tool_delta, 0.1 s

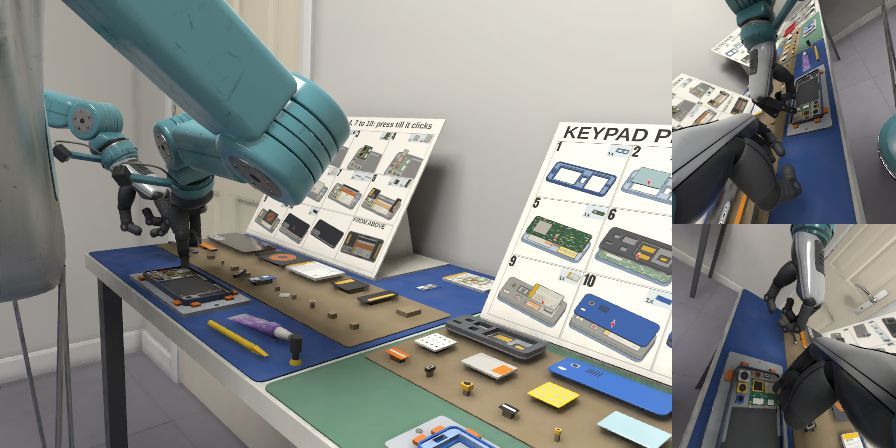R -228 225 816, 0 100 0, -16 0 99, 0, tips 22 44 81, 17 48 125, 6 44 74. L -319 209 898, 0 100 0, -96 0 27, 8, tips 18 -31 106, 18 -63 108, 7 -43 74. Base. Camera 252, 1 19 98, 100 -4 0

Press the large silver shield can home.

R499500509500500500500t500500500i500500500m500500500 L501500501500500500499t500500500i500500500m500500500 B500500500
